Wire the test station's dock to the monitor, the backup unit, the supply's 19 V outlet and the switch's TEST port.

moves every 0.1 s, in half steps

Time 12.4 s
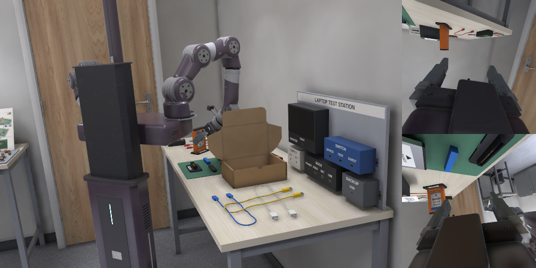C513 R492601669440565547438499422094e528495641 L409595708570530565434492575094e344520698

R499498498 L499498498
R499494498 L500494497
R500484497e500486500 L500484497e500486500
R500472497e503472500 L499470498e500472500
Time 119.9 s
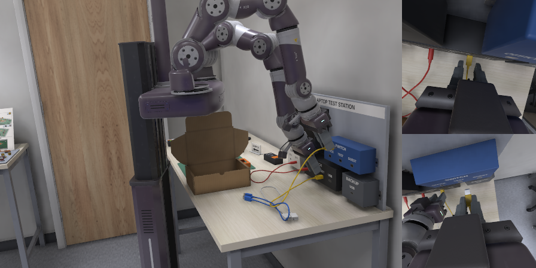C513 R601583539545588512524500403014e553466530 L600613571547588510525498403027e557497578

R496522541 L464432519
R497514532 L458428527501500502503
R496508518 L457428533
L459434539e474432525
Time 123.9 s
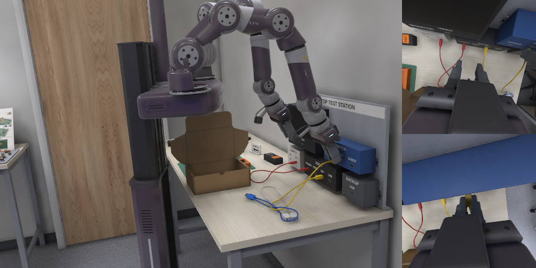C513 R610597546543590511524500403014e560481537 L583584585546588512525499403034e545465587

R523500508504500485500
hold
hold
R520498507
R522498509
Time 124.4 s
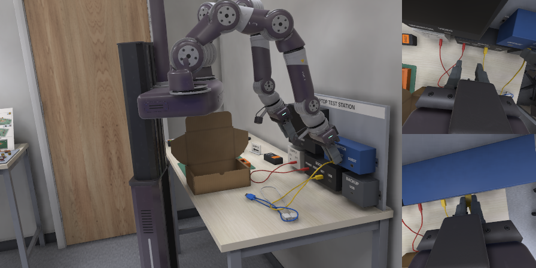C513 R610597546546588512524500403014e559482537 L583584585546588512525499403034e545465587

R516498508500498497500
R509498506
R502498503500500497500
R497496502500500500500
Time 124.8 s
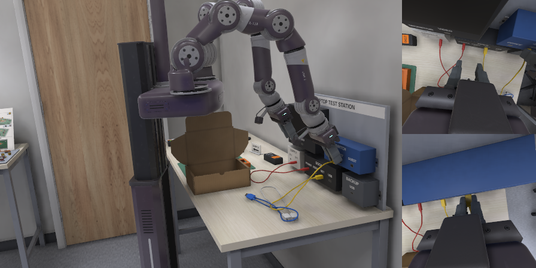C513 R610597546546588512524500403014e559482537 L583584585546588512525499403034e545465587

hold
R497498502
hold
hold
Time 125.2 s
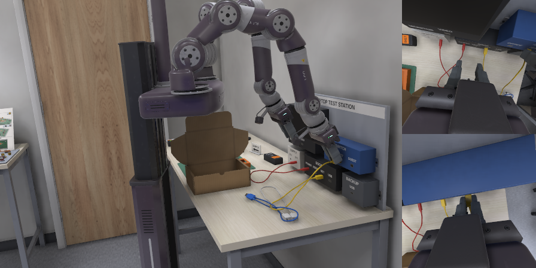C513 R610597546546588512524500403014e559482537 L584584585546588511525499403034e545465587

L491498522500500500503
R498498504500500500513 L487498542500500500505
L484500555
R497494502 L484500555
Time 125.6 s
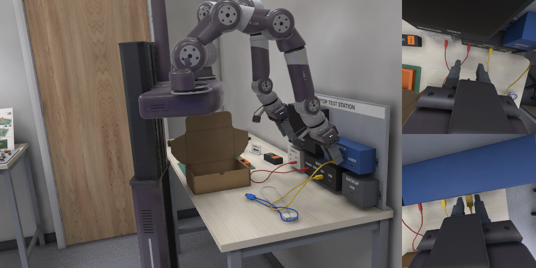C513 R610597546546588512524500403027e559482537 L582584592546588511525499403039e545465592

R489480498 L487498545
R479462496502498499500 L490498533
R466448495502492499500 L493498518
R452446499500482500503
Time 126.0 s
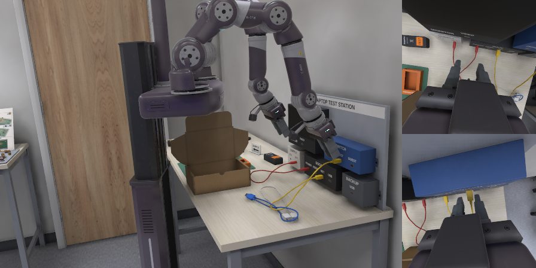C513 R606591546546588513527501404027e556474536 L580584600546588511525499403039e545464597

R438460507500468497500
R428480514500454497500
R424502519503446498500
R427514523503444498503
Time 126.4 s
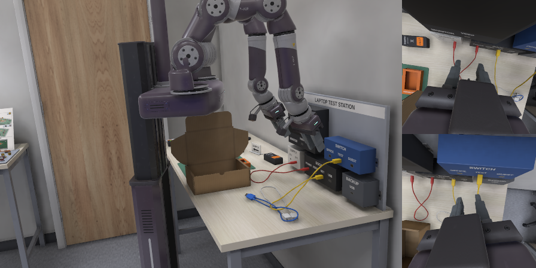C513 R592586548542587527554500416030e553468532 L580584599546588512525499403039e545464597

R430518523503444498500
R428518521503444498500
R427520520504446499500
R427520520504446499504
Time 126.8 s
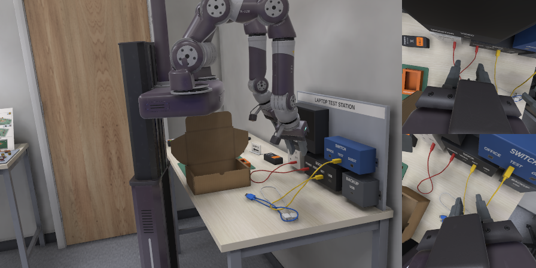C513 R578590552529586543583500444033e554472527 L580584599546588512525499403039e545464597

R429518519504444499500
R429518519504444499500
R429518519504446499500
R428518517504448499504
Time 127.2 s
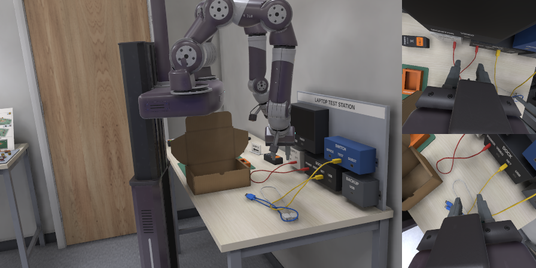C513 R563594556510584553598500482037e556477524 L580584599546588512525499403039e545464597

R431518515503448500500
R435516514503450500500
R441514512503456500500
R447512510503462500500
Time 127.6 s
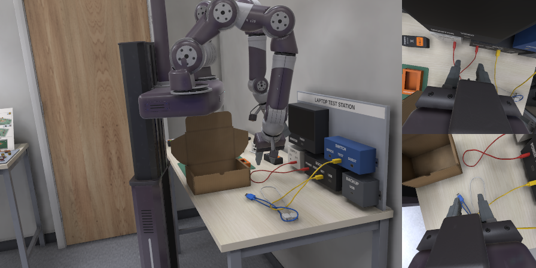C513 R551598558492583555599500514041e558481526 L580584599546588512525499403039e545464597

R456510508503468500500
R462508506501472502503
R469506506501478502500
R476504505501484502500
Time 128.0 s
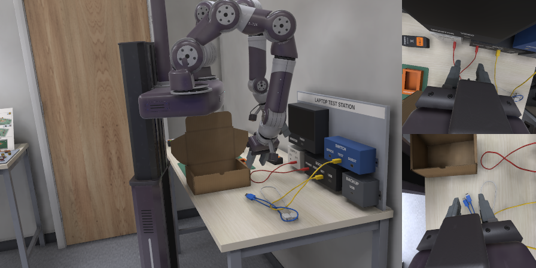C513 R541600560478582553592500538044e559484528 L580584599546588512525499403039e545464597

R487502502
hold
hold
hold
hold
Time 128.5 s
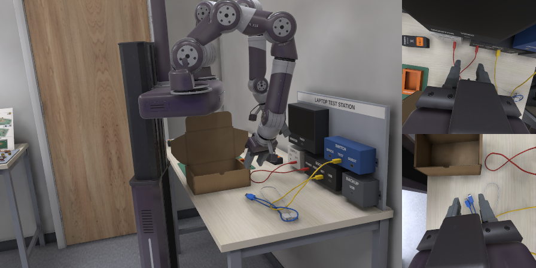C513 R540601560476582552591500541044e559485529 L580584599546588512525499403039e545464597

R502516496500494500479
R506536491500488500468
R509552486500482500500
R512562483500480497500
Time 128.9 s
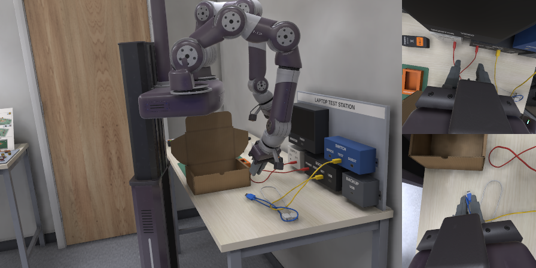C513 R541608558471582550587501549012e562492528 L580584599546588512525499403039e545464597

R512564483499482498500
R508562487499486498500
R504554492499490498500
R502546496
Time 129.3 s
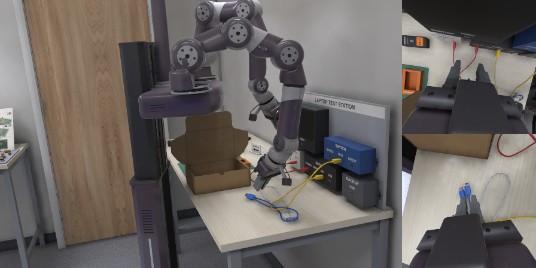C513 R543622555466582547581500559012e564505527 L580584599546588512525499403039e545464597

R502534499
R500526500
R500518500
R497514500
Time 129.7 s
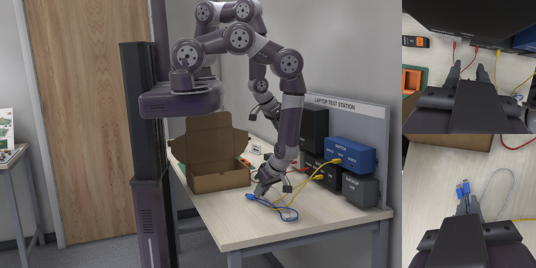C513 R544627555466582547581500558012e564511527 L580584599546588512525499403039e545464597

R500510500
R498510501
R498510501
R497510500500500500510
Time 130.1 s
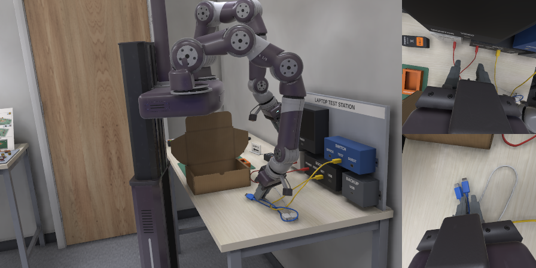C513 R544630555467582547581500558012e563514527 L580584599546588512525499403039e545464597

R495506496
R491500494500500500515
R488498494
R488498494500500500509
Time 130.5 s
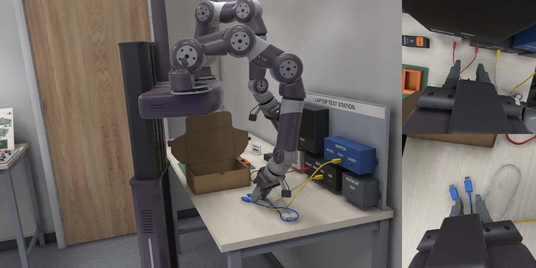C513 R542631554466582547581500558041e563514526 L580584599546588512525499403039e545464597

R488498494
R488498494500500500510
R489498496
R489498496
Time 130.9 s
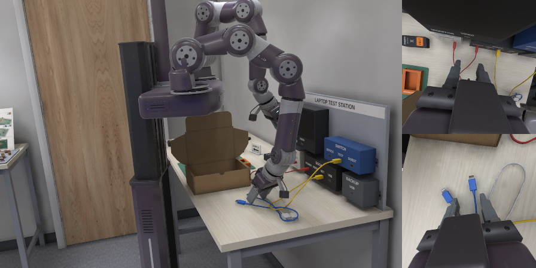C513 R540631552466582547581500558050e562514525 L580584599546588512525499403039e545464597

hold
hold
hold
hold
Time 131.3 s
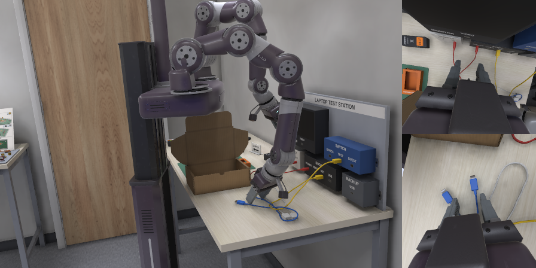C513 R540631552466582547581500558050e562514524 L580584599546588512525499403039e545464597

hold
hold
hold
R499496508499500498494
R499496518499500498488
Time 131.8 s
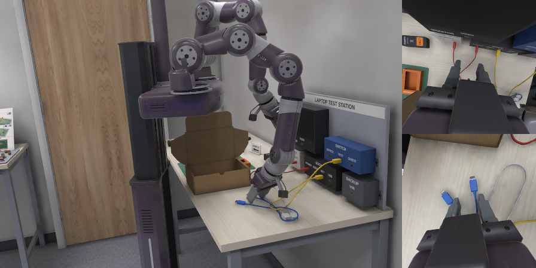C513 R540630553467582546581500558038e562514525 L580584599546588512525500403039e545464597

R498496527
R496496528500500500497
R494498525
R492498523
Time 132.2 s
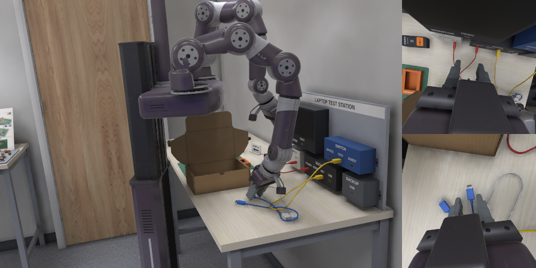C513 R539630559467582546581500558035e562514531 L580584599546588512525499403039e545464597

R493498518
R494500515
R496506508
R497508502500500500497
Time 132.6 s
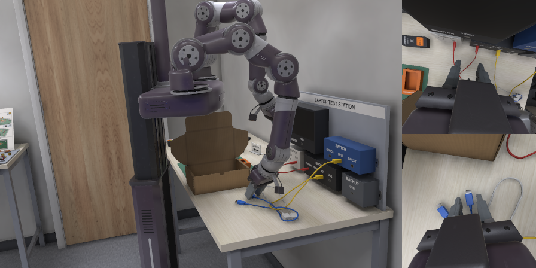C513 R538631561467582546581500558034e562514534 L580584599546588512525499403039e545464597

hold
R497504500
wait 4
R496498501
R495494504500502500500
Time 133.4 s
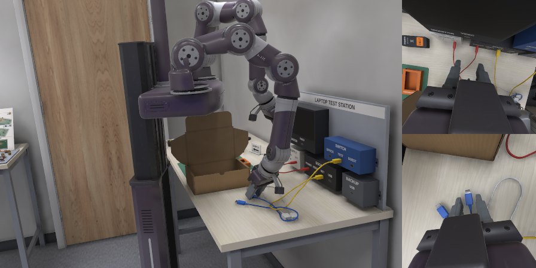C513 R538631561467582547581500558032e562514534 L580584599546588512525499403039e545465597

R496494505
R498498504500502500500
R497504502
R498508501500500500468
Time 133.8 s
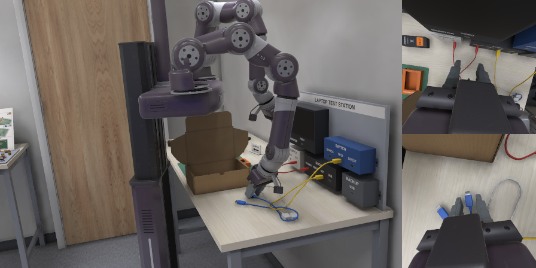C513 R538630562467582547582500557032e561515535 L580584599546588512525499403039e545464597

hold
L498500501
hold
hold
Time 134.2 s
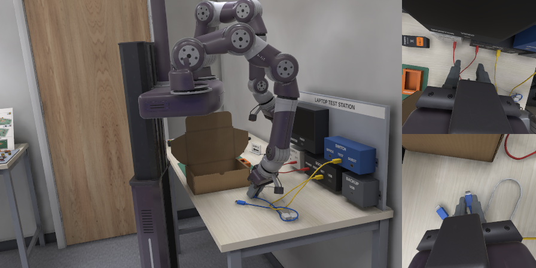C513 R538631562467582547582499558016e561515534 L580584600546588512525499403039e545465597

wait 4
R496502501
R496496501498502501500
R497478502498508501500
R501456502500514500500
R507438502500522500500
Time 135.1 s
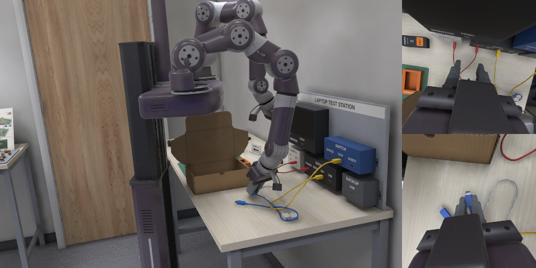C513 R539626562470582549585500553016e561510534 L580584600546588512525499403039e545464597

R514428502500532500500
R530430503500542500500
R542440503501550502500
R554460502501556502500
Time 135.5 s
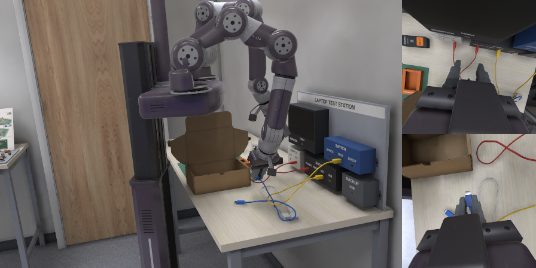C513 R544612563485582555597500526016e560496530 L580584599546588512525499403039e545465597

R563478500502558499500
R566490501502556499500
R569494498500556500500
R568494497500556500500
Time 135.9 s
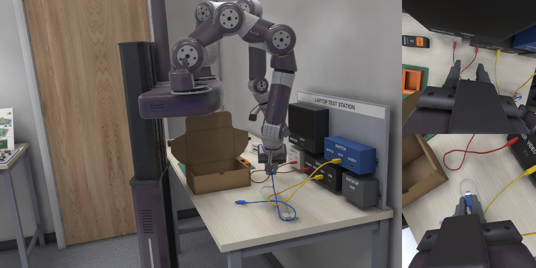C513 R559609563508582557599501484016e559493529 L580584599546588512525499403039e545465597

R568494497499556498500
R568492497499556498500
R566492495499556498500
R565494493499556498500
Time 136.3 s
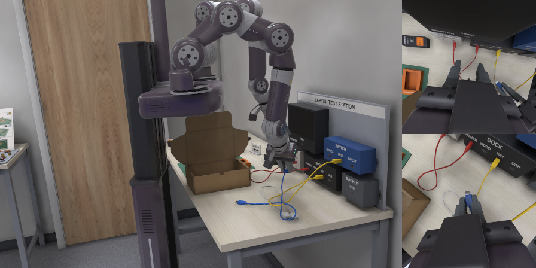C513 R573608562531582549584501446016e558492533 L580584599546588512525499403039e545464597

R565494493499556498500
R562492493499554498500
R558492494500552500500
R551494494500546500500
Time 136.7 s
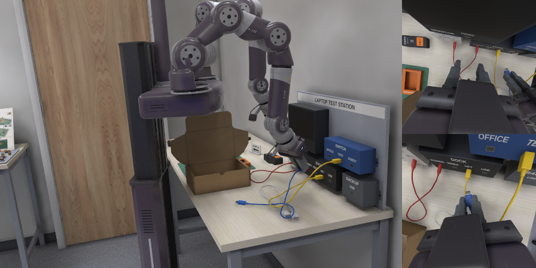C513 R587607560548582533556501417016e557491540 L580584600546588512525499403039e545465597

R545496493499540498500
R538496494499534498500
R530494497500530500500
R523494498498524501500
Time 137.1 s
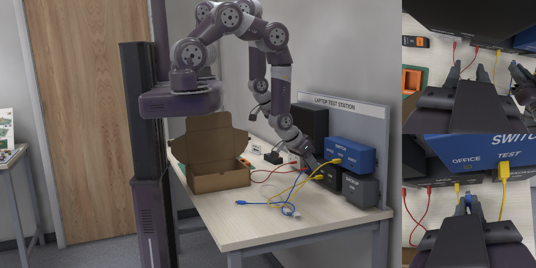C513 R595606559554581521535501406016e556491546 L580584600546588512525499403039e545465597

R516496498497516500500
R507498500499508498500
hold
hold
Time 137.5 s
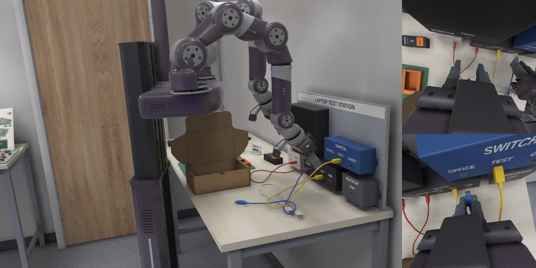C513 R598606559556581514525500403016e556490548 L580584600546588512525499403039e545465597

R497498500500500500500
hold
hold
hold
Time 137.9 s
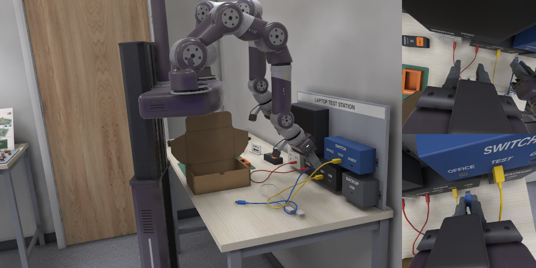C513 R598606559556581514525500403016e556490548 L580584600546588512525499403039e545465597

hold
hold
R500500497
hold
